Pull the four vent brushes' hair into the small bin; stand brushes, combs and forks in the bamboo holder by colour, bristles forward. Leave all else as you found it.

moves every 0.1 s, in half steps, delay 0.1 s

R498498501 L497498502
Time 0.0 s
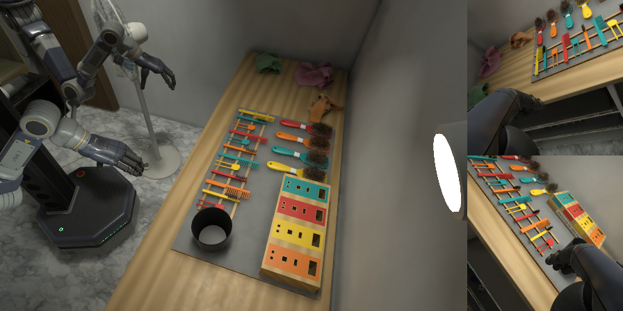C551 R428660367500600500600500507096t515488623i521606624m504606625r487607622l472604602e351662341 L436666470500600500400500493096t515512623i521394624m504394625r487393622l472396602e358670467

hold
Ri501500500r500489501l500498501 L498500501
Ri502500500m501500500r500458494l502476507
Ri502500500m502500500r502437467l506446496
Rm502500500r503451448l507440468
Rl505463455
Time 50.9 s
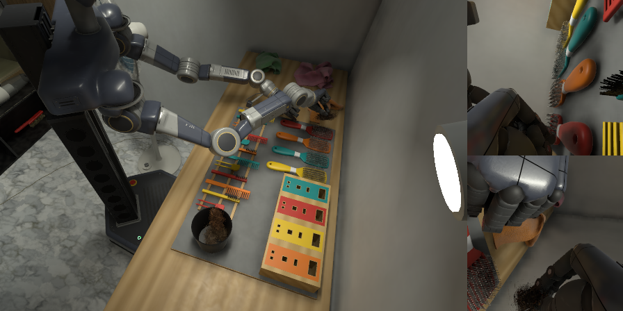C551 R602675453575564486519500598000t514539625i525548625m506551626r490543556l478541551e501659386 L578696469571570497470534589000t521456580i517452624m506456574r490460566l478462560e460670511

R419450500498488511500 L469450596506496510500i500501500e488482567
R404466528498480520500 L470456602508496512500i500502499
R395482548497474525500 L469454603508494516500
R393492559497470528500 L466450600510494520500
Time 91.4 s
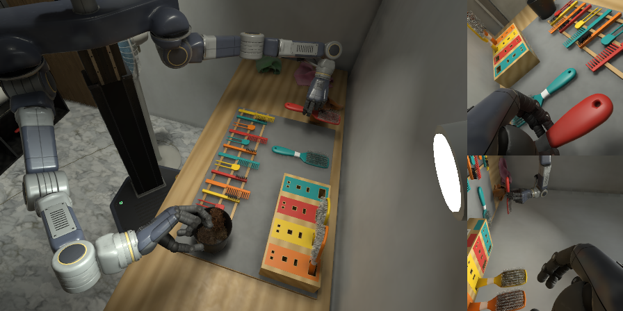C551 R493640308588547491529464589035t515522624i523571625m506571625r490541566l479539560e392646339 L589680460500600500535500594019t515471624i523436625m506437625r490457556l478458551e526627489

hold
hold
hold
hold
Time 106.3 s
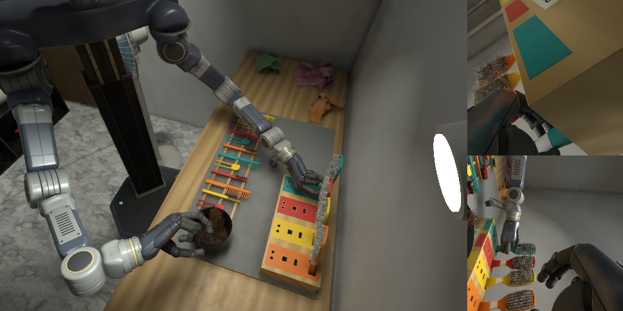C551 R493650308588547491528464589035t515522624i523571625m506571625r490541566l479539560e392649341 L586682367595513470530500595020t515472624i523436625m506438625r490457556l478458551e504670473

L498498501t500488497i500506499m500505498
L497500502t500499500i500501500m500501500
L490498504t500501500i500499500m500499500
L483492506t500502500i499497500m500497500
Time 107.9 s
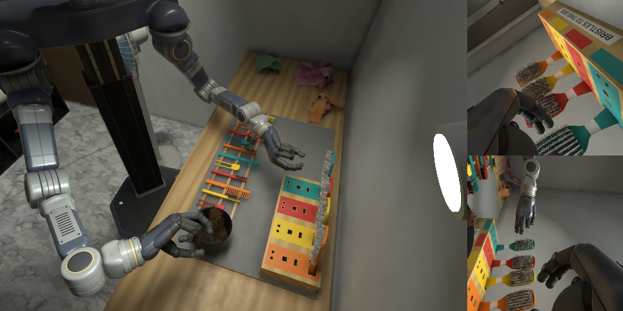C551 R493650308588547491528464589035t515522624i523571625m506571625r490541566l479539560e392649341 L564667382595513470530499595031t515477625i523431625m506431625r490459565l478460558e483678484

L497498502 B504488526
Ll501501501 B506481543
R495500496500502500500 B508476554
B509473560
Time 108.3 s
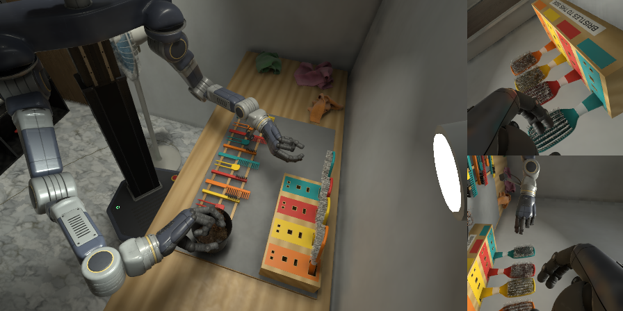C551 R504650314588547501518464592035t515522624i523571625m506571625r490541566l479539560e400649335 L566667395598513482518499598031t515477625i523431625m506431625r490460566l479461559e473678487

B509473560
B508477554
B507482542
B504489526
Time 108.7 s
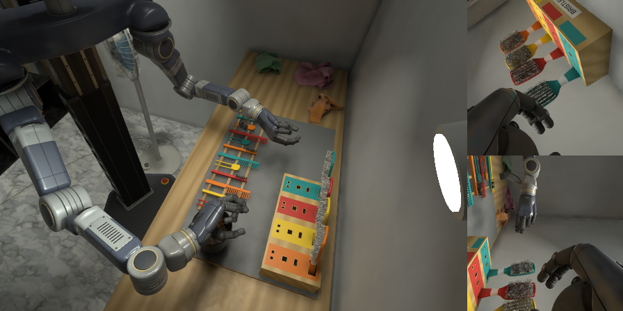C551 R518650323587547515503464593035t515522624i523571625m506571625r490541566l479539560e411649327 L565667414599513498502499600031t515477625i523431625m506431625r490460566l479461560e459678489

hold
hold
R465498487500512500500 L466492488500504522500t500497500i500502500m500501500 B500500500
R432498465500522500500 L433488469502508544500t500496499
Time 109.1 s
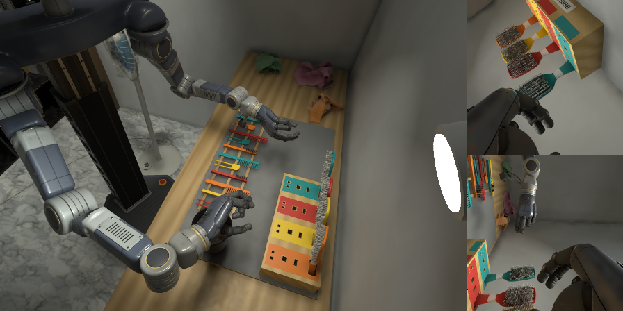C551 R517650323587547513505465593035t515522624i523571625m506571625r490541566l479539560e409652326 L563667415598519498502500600030t515476625i523431625m506431625r490460566l479461560e458678489

R416500454500526500500 L418484460503510550500t501486497i500506499m500505499r500499498l500500498
R418500453500526500500 L420484461503510550500t500498500i500501500m500501500r500499500l500499500
R424498459500524500500 L427488464503510550500t501490498i500505499m500505499r500500499l500500499
R430498464500522500500e442532509 L431492466503510550500t499504501i500500501m500501501r500500501l500500501
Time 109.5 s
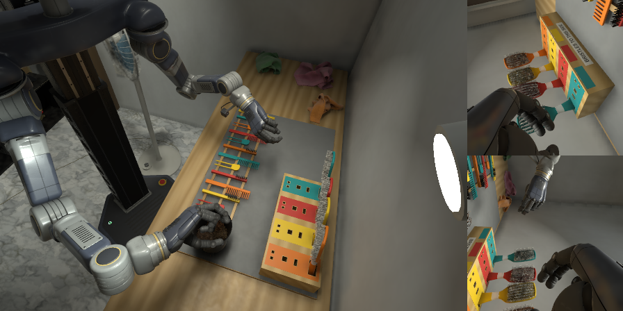C551 R499650312588547496523465591035t515522624i523571625m506571625r490541566l479539560e393664327 L544665406583555492510499600018t516468623i523435625m506434624r490459565l479461559e468675488

R458500479500514500500 L432498468505510552500t500495499i500503500m500503500r500500499l501500500
R486500493 L432506468506508551500t499506502i500498501m500499501r500500501l500500501
L436520467508508550500t500504501
R498498501500500500500 L441530467511510550500i500498500
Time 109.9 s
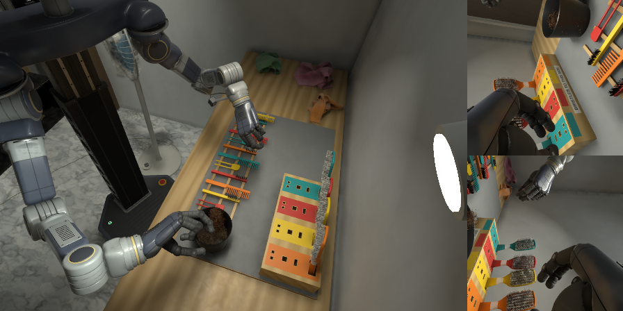C551 R494650309588547490529465589035t515522624i523571625m506571625r490541566l479539560e389667328 L529668398556582491517500599020t515470624i523435626m506435625r490460566l479461559e483669485

L442536468511510550500t500502500
L443540470510510548500e530488473
L443542470510510548500e524492471
L444544467511510550500e518498465
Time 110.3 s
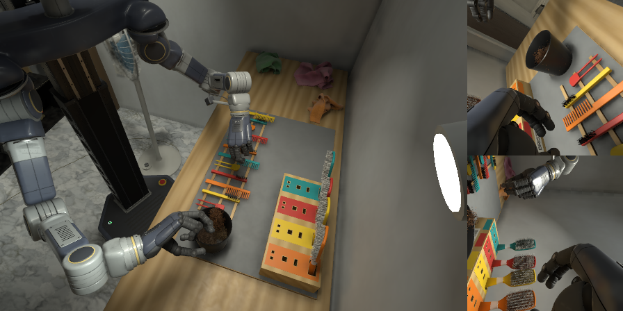C551 R494650309587547490529465589035t515522624i523571625m506571625r490541566l479539560e388667328 L515677391520598495524500597022t515471624i523435625m506435625r490460566l478461560e490666479

L444544467511508550500e511502462
L447548470510508546500e503508465
L460560478507506533500e491516475
L476568489503504519500e481522489
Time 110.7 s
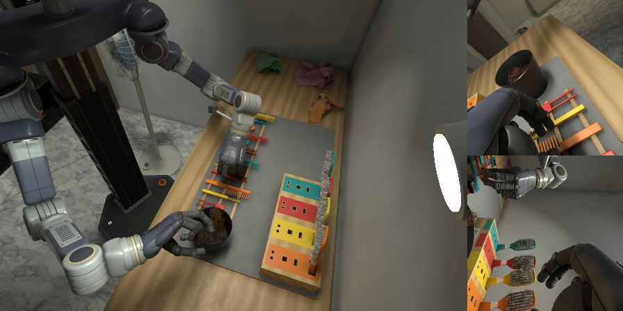C551 R494650309587547490529465589035t515522624i523571625m506571625r490541566l479539560e388667328 L503689384486599503530502595022t515471624i523435625m506435625r490460566l478461560e491668472

L488544496500502507500
hold
L499500503500500500500
hold
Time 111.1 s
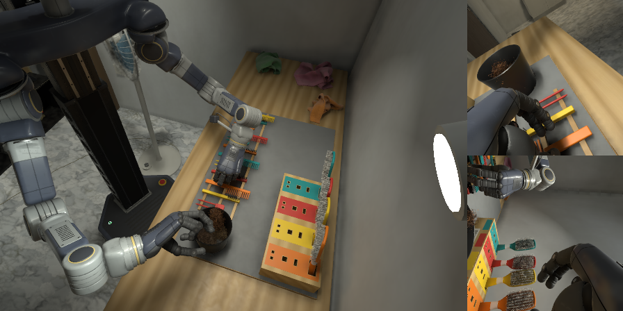C551 R494650309588547490529465589035t515522624i523571625m506571625r490541566l479539560e388667328 L501695384483598503531503595022t515471624i523435625m506435625r490460566l478461560e489670471

hold
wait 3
L499498503
hold
hold
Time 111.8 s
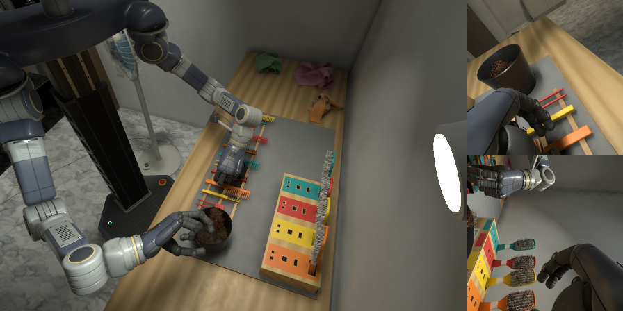C551 R494650309588547490529465589035t515522624i523571625m506571625r490541566l479539560e389667328 L501695384483598503531502595022t515471624i523435625m506435625r490460566l478461560e489670471

hold
L496516498
L492532495
L492534495500502500500
L496530498
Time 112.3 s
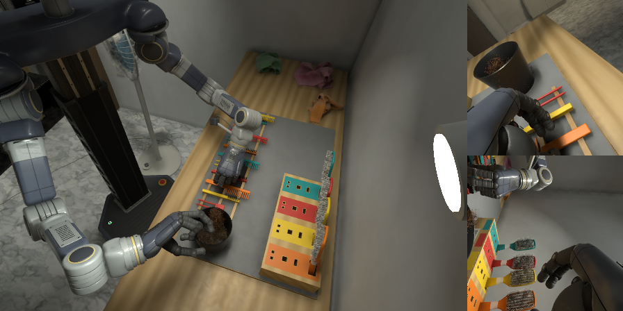C551 R494650309588547490529465589035t515522624i523571625m506571625r490541566l479539560e389667328 L501699383482598503531502595022t515471624i523435625m506435625r490460566l478461560e487672471

L497526499
L498522501
L498512501
hold
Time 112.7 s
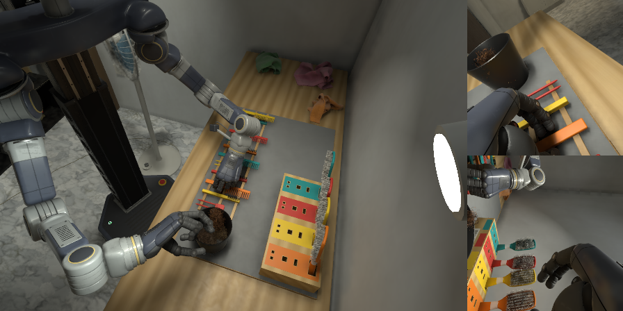C551 R494650309588547490529465589035t515522624i523571625m506571625r490541566l479539560e389667328 L500705383482598503532502595022t515471624i523435625m506435625r490460566l478461560e485673471

hold
Lt501492500i498506500m498506500
hold
hold
L498500501t500494499i499503499
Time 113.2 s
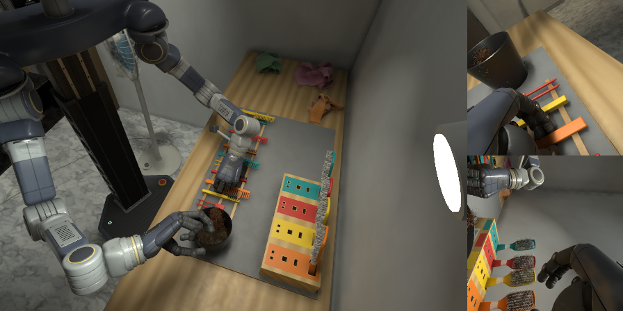C551 R494650309588547490529465589035t515522624i523571625m506571625r490541566l479539560e389667328 L500705383483598503532502595014t516467625i522438626m504439626r490460566l478461560e485673471

Lt500491499i499505499m499504499
Lt500488498i498507499m499505498
Lt500486496i499508498m500506497
Lt500484495i499509497
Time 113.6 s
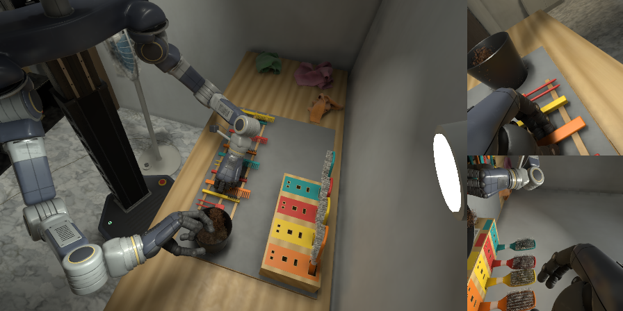C551 R494650309588547490529465589035t515522624i523571625m506571625r490541566l479539560e389667328 L500705383483598503532502595012t515466626i520439626m503440626r490460566l478461560e485673471

Lt501484494i500510496m501507496
hold
hold
hold
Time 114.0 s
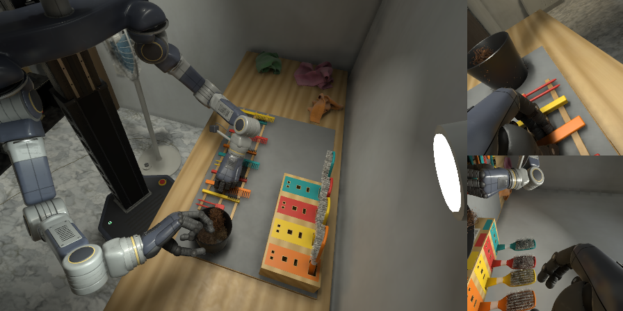C551 R494650309588547490529465589035t515522624i523571625m506571625r490541566l479539560e389667328 L500705383483598503532502595011t515466625i520439626m503440625r490460566l478461560e485673470

L497476502498502489500
L497452499496502479500
L506442487493504471500
L515442471492506462500e535472492
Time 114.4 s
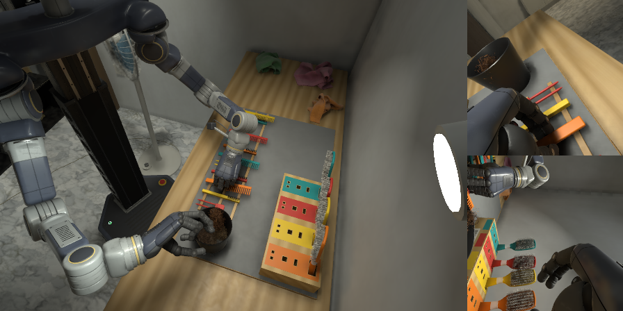C551 R494650309588547490529465589035t515522624i523571625m506571625r490541566l479539560e389667328 L501699382493600501533501594011t515466625i520440626m503440625r490460566l478461560e486672471

L528450454494506457500e545466481
L537460443491508453500e544468469
L539462439491508453500
L538462440491506453500
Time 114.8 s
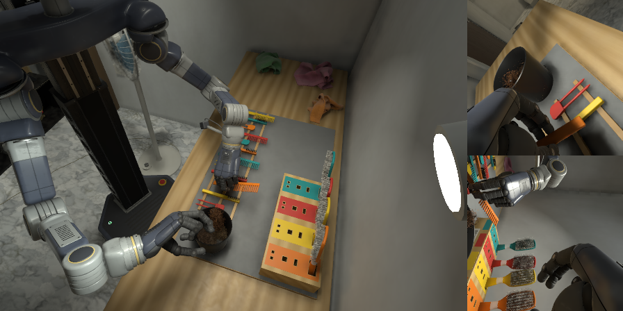C551 R494650309587547490529465589035t515522624i523571625m506571625r490541566l479539560e389667328 L509688371526596495538494592011t515466625i520440626m503440625r490460566l478461560e496664465

L538464440489506453500
L539466439489508453500
L541466438491508453500
L543470437491508453500
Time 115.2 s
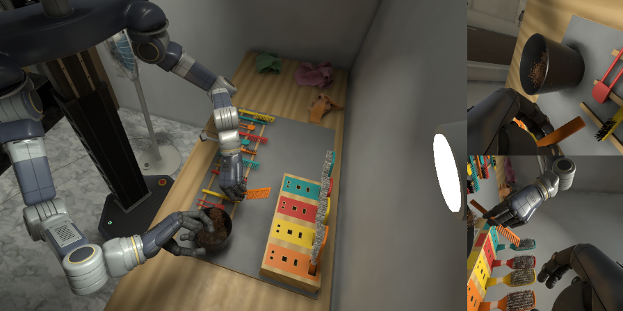C551 R494650309588547490529465589035t515522624i523571625m506571625r490541566l479539560e388667328 L520680357558580487539487591011t515466625i520440626m503440625r490460566l478461560e501659457

L545476433490508452500e515478460
L548482427490506452500
L554490421490506452500
L558498416490508452500
